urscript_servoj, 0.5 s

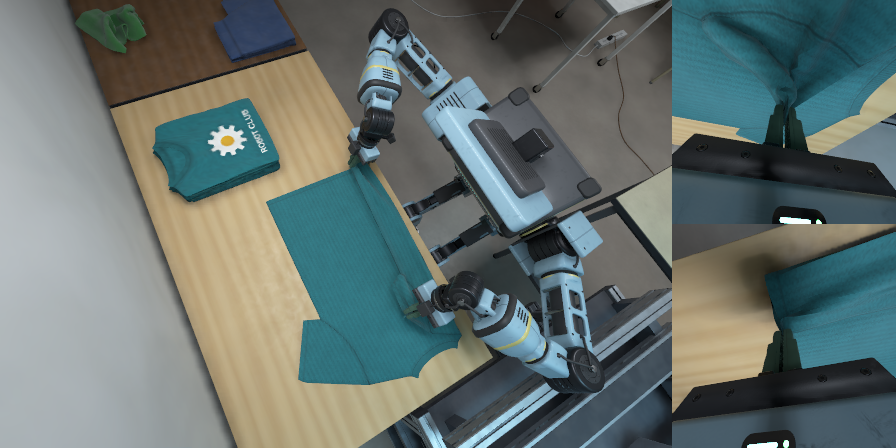R joints -11 117 56 132 95 -76 64, 447 -283 53, 23 0 -97, 0 100 0, 2. L joints 143 53 -94 121 81 -85 69, 534 227 82, 42 1 -91, -1 100 0, 5. Torso joints 248. Base. Camera 852 132 1005, -25 -24 -94, -88 45 12
servoj([-0.1856, 2.0396, 0.9756, 2.2960, 1.6594, -1.3321, 1.1116]) # right
rq_move(251) # right
servoj([2.5005, 0.9212, -1.6319, 2.1126, 1.4076, -1.4767, 1.2120]) # left
rq_move(244) # left
set_torso([0.248])
set_base([0.000, 0.000, 0.0000])

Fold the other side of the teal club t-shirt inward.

servoj([-0.1961, 2.0372, 0.9653, 2.3023, 1.6246, -1.3130, 1.1221]) # right
rq_move(255) # right
servoj([2.4731, 0.9237, -1.6442, 2.1200, 1.3529, -1.4492, 1.2237]) # left
rq_move(241) # left
